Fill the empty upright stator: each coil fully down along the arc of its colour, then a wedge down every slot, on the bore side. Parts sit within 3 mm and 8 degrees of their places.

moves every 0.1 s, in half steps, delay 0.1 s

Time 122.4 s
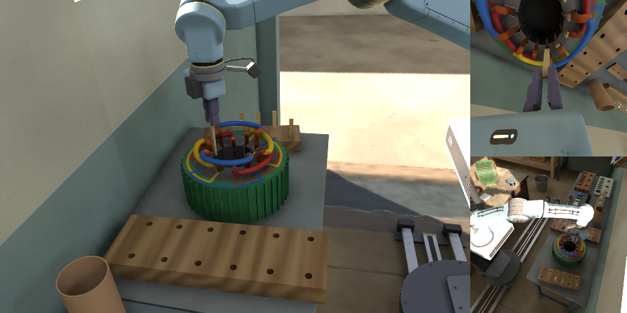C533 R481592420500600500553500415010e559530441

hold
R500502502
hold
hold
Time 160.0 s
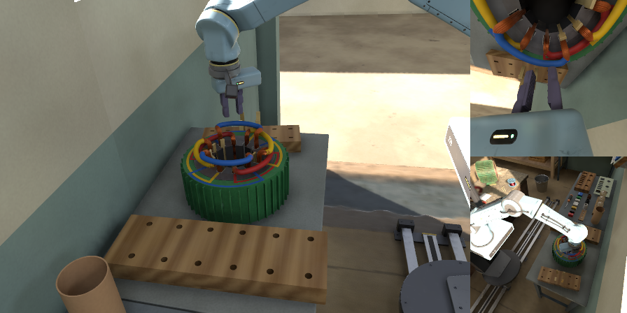C533 R488599449500600500406500467022e565520439

R554514594500548500500
R542534571500536500500
R526550544500522500500
R510552520500510498500
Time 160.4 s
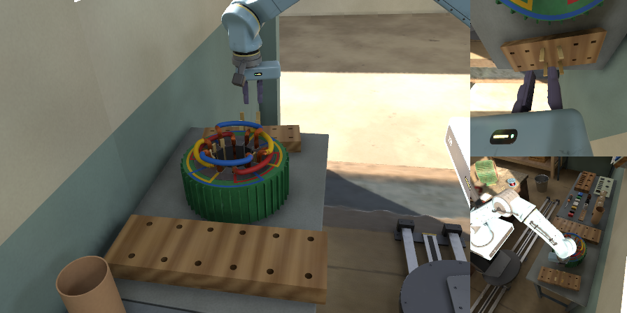C533 R500603469500600500400500501022e569515446

R504540509500504500500
R500524502
R500514500
hold
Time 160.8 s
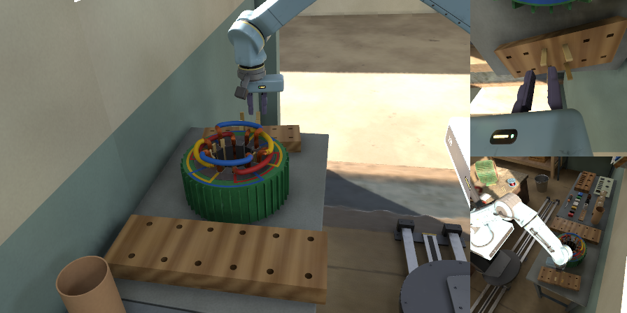C533 R501612472500600500400500507022e567518448

hold
hold
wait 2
R500510498e499504506
R500518498e497506506
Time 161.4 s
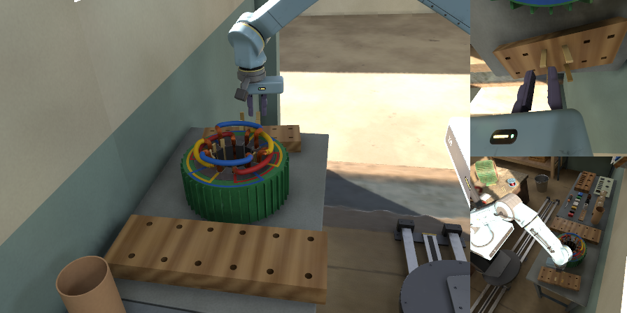C533 R501613472500600500400500507022e567519448

R502526498502500498500e494510501
R504528499e492512500
R504524499e494508501
R504512501e498502500
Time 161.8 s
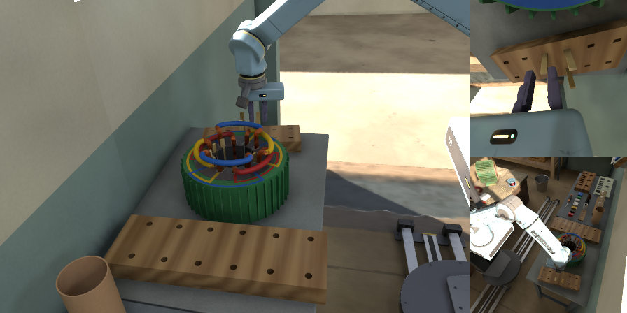C533 R502618472501600501400501507022e565521448

hold
hold
R500500500500500500478
hold
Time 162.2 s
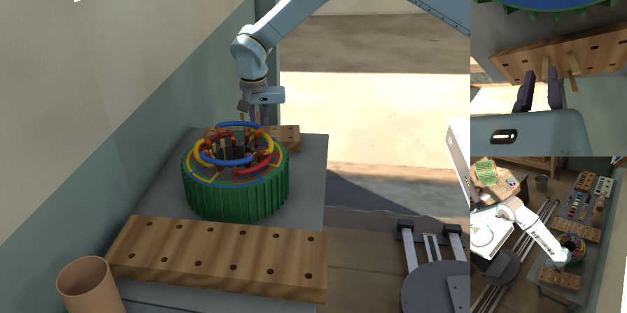C533 R502620472501600501400501507022e565521448

hold
hold
hold
hold
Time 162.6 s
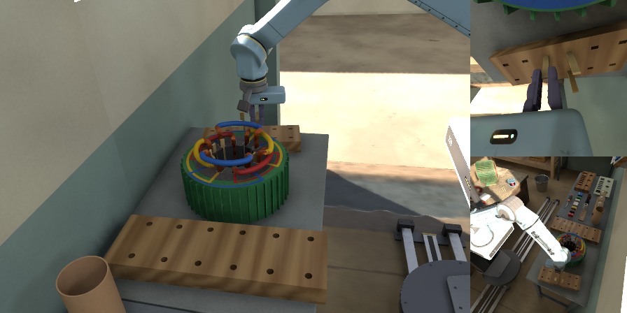C533 R502620472501600501400501507010e565521448

hold
hold
R500484500
R500464500
R500440498
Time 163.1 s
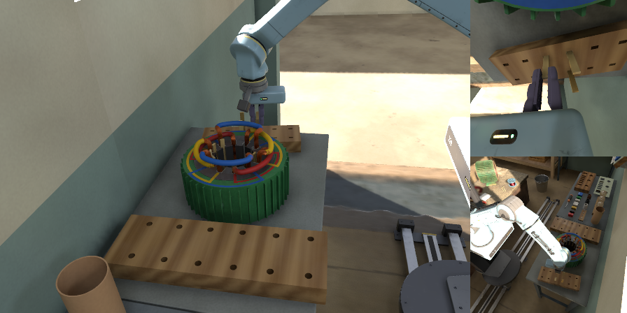C533 R502618472501600501400501507010e565521448

R500422498
R498404491
R492394480
R479402451500496500500
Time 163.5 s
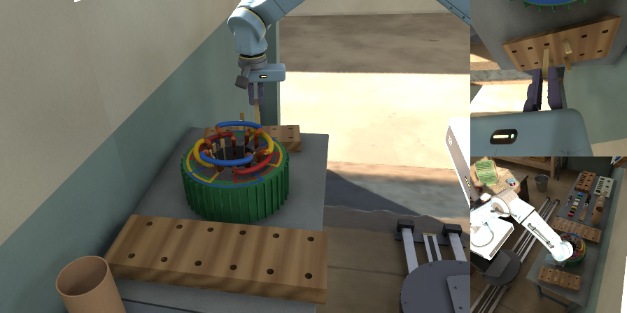C533 R502602471500600501400500507010e571513446

R468416423500492500500
R457438404500492500500
R453456395498490500500
R457486402498492500500
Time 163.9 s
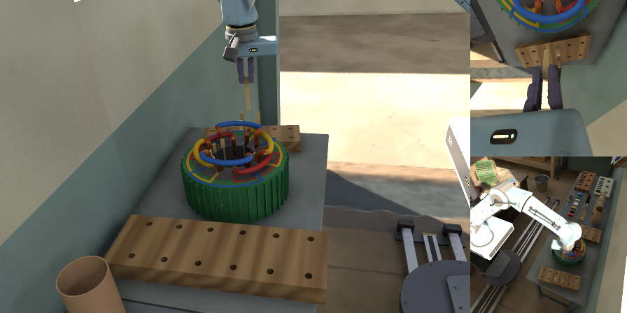C533 R496583456500600501400500502010e573510439

R464512420500494500500
R476538447500494500500
R487556473
R496554491
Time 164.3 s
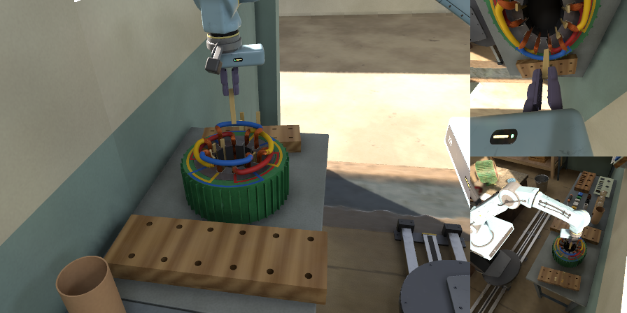C533 R488584439501600501400501497010e568516431

R500540498
R502524500
R500512502
hold
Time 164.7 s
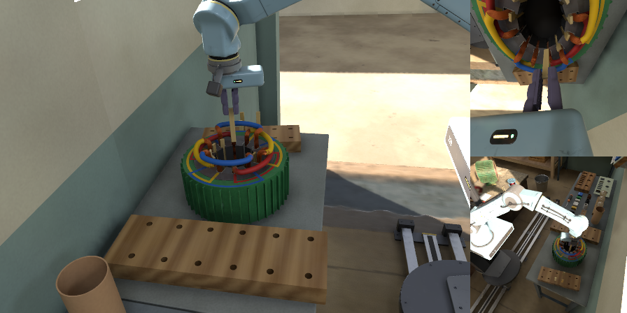C533 R488594437501600500400501496010e566519431

hold
R500500500
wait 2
R500500502
R501502506
R500504510
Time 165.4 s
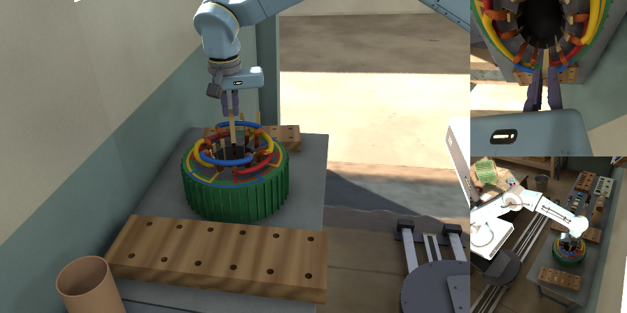C533 R488594438501600500400501496010e566520431

R500506510502500500500
R501508506
R501510504
R500510502
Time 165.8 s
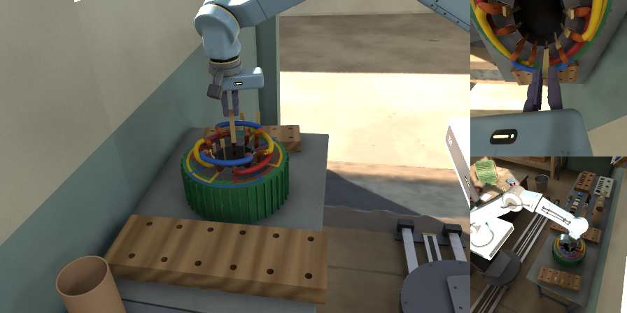C533 R488595439500600501400500496010e565520431

R500510502
R500508500
R500506500
R500504500
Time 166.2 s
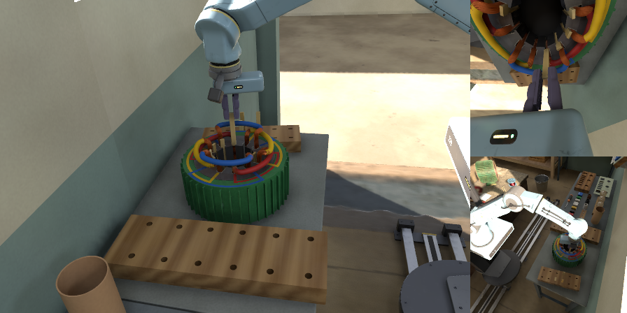C533 R488597440500600501400500496010e565520431

hold
hold
R500508500
R500520500
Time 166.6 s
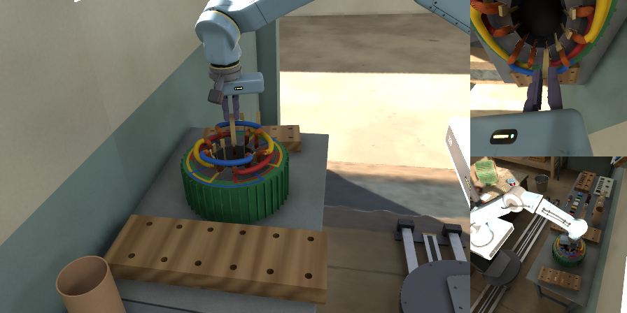C533 R488598440500600501400500496010e565521431

R500534498
R500542498
R500544498
R500540500
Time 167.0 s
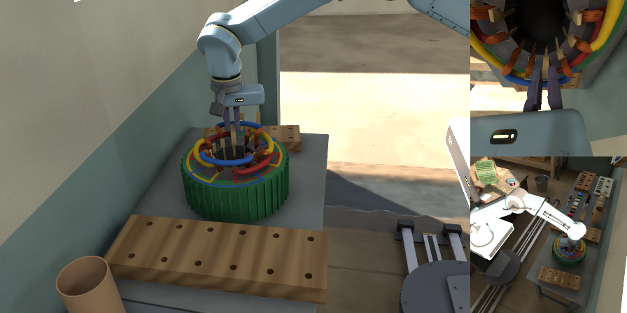C533 R488606439500600501400500496010e563523431

R500530500
R500520500
R500512498
R500508498
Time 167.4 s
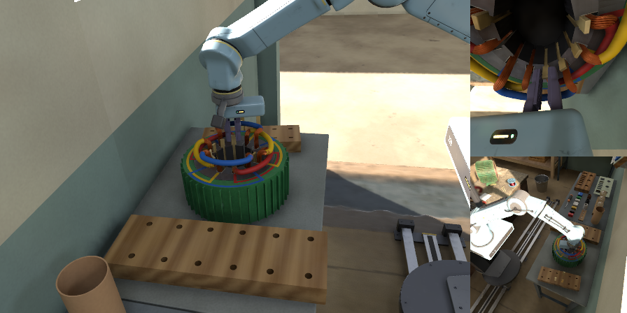C533 R488612439500600501400500496010e562526431

hold
hold
hold
R498500500500500500510
R498500502500500500505
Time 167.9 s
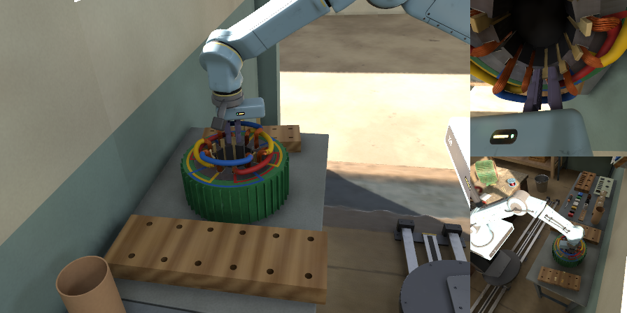C533 R488612439500600501400500496010e561526431

R498500502
hold
hold
hold
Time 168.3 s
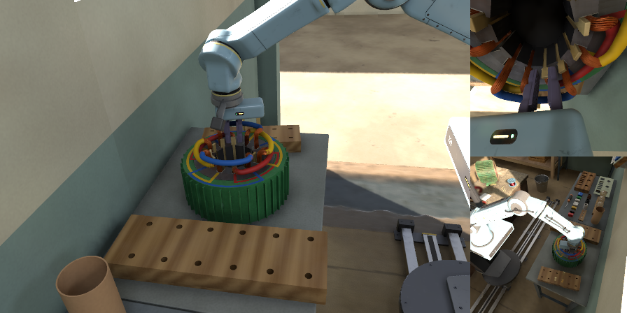C533 R487612439500600501400500496015e561527431

hold
R500484498
R500464500
R501446504
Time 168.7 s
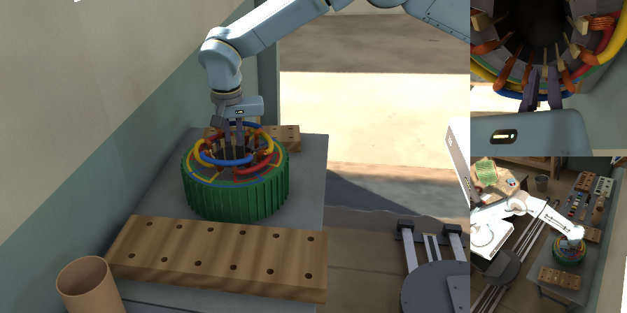C533 R487610439500600501400500496015e561526431

R506442513500502500507
R515456541500504500500
R526476576500506500500
R534494602498506500500
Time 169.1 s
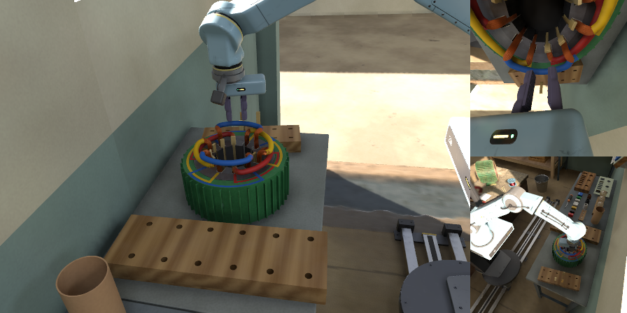C533 R490600446500600501400500498022e565520433

R538502613498506500500
R540506622500508500500
R539510617500508500500
R533526596500506500500
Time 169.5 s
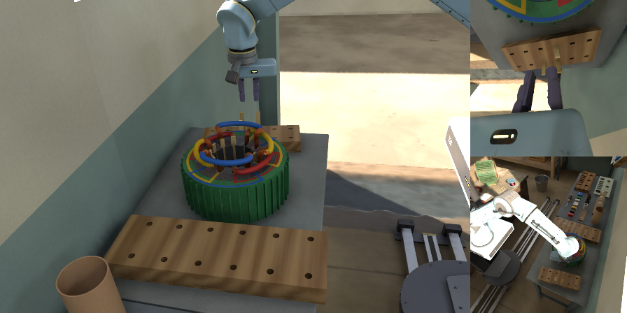C533 R498600471500600501400500504022e568516445

R524544568500504500500
R513552539500504500500
R505548517
R501534504
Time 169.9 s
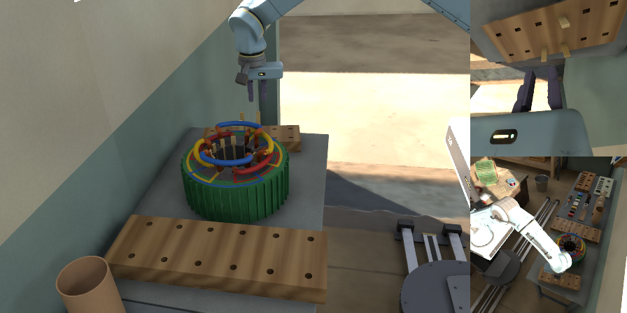C533 R502609484500600500400500507022e568518454

R500518500
R500506500
hold
hold
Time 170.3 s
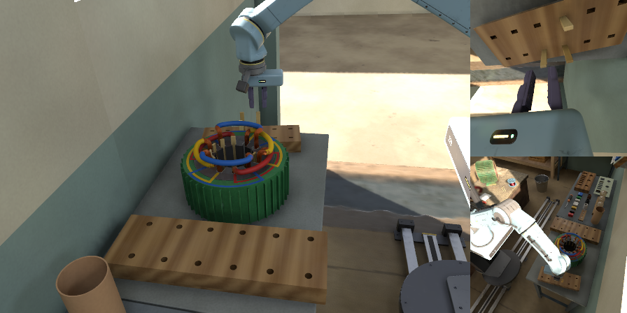C533 R502613484500600500400500507022e567521455

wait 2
R500508500
R502518500500498500500
R502528498
R502530500
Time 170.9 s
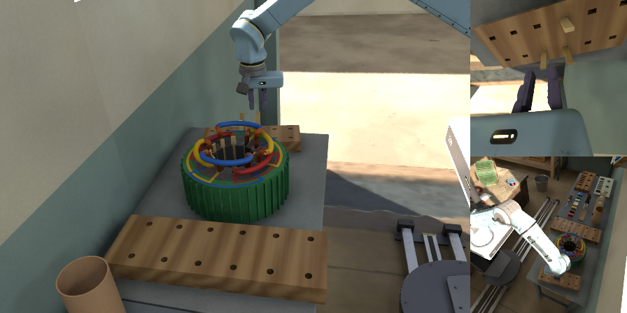C533 R502615484500600500400500507022e566521455

R504522501
R504512501
R504504499
hold
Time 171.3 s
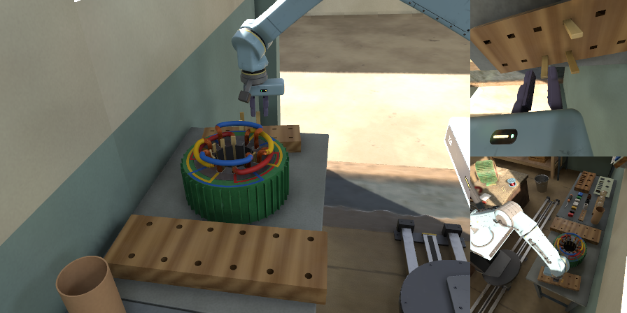C533 R503619484500600500400500506022e565523455

hold
R500498500500500500478
hold
hold
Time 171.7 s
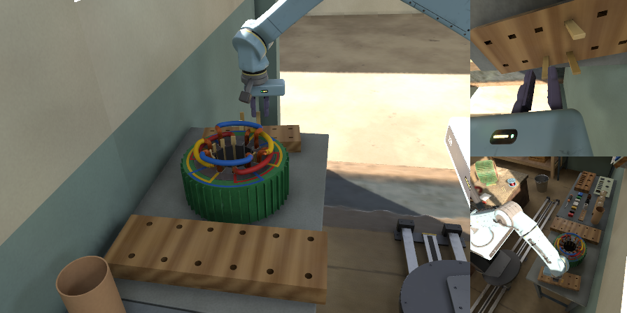C533 R503620484500600500400500506021e565523455

hold
hold
hold
hold
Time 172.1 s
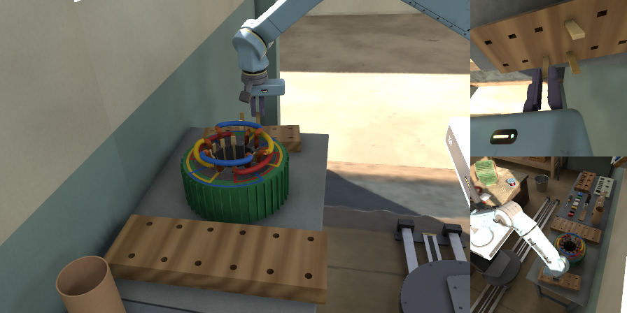C533 R503619484500600500400500506010e565523455

hold
R500484500
R500466500
R500440500
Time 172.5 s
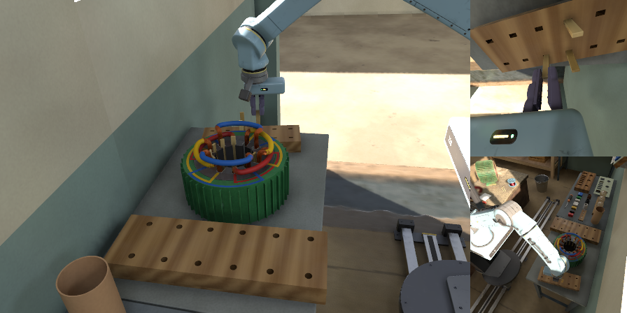C533 R503617484500600500400500506010e566522455

R500422498
R500408492500502500500
R496402479500506500500
R487414449500512500500
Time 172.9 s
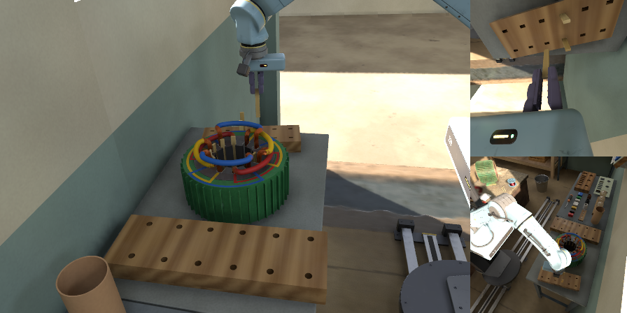C533 R503599483500600500400500508010e570515453

R481432419500520500500e514476456
R477444398500526500500
R476448390498528500500
R475460385498530500500
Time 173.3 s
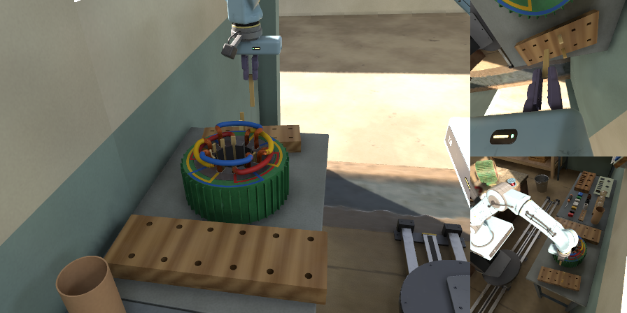C533 R499585464500600500403500524010e574509444

R474478387500530500500
R478500400500526500500
R482520423500520500500
R488542455500512500500
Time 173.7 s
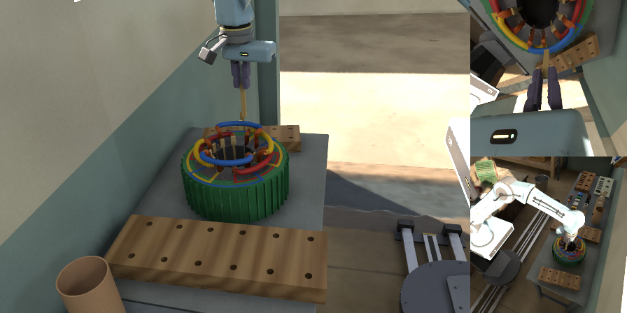C533 R494581441500600500410500543010e573510430

R494556478
R499552496
R500540500
R500522500
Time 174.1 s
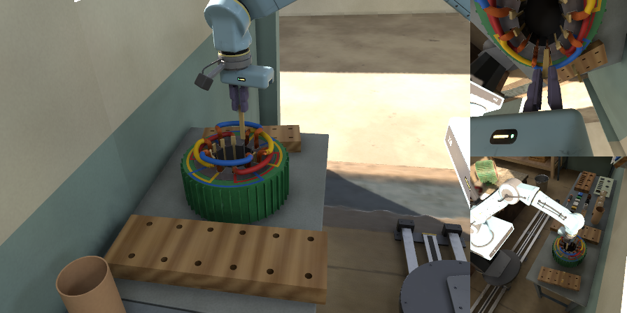C533 R493592437500600501412500547010e570514426

R500510500
R500504500
hold
hold
